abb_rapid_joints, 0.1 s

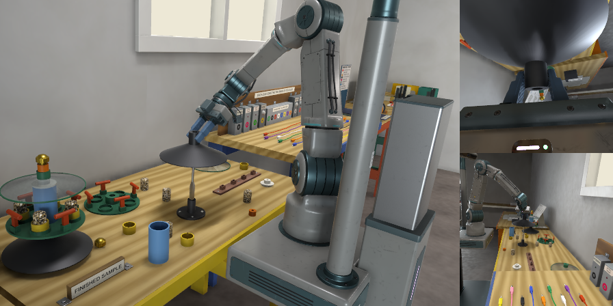R joints 49 12 31 120 45 63 60, 465 13 261, 16 68 -71, -97 24 0, 35. Torso joints 460. Base. Camera -296 884 570, 56 -78 -29, -80 -60 7
MoveAbsJ [48.8,11.5,31.0,120.3,44.6,62.7,59.8], vmax, fine, tool0;
g_MoveTo 34.8;
Set_torso [460.3];
Set_base [0.0,0.0,0.0];

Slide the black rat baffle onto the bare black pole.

MoveAbsJ [47.5,17.3,30.5,123.8,45.4,55.3,54.4], vmax, fine, tool0;
g_MoveTo 24.6;
Set_base [0.1,0.0,0.0];
